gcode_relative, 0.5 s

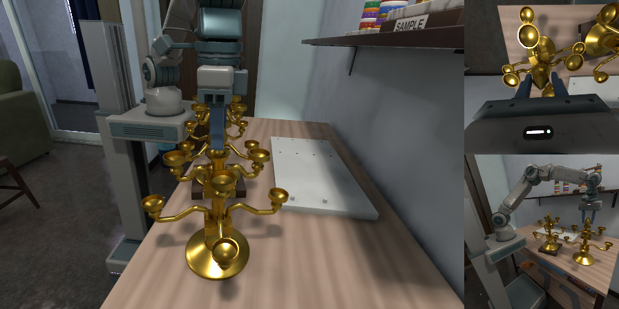R 377 -521 287, 1 0 -100, -5 100 0, 40. Base. Camera 438 -885 439, -9 89 -45, 99 12 3

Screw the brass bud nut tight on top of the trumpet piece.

G91 G1 X-0.8 Y0.1 Z-0.1 A-0.4 B-0.2 C58.4 S40.0
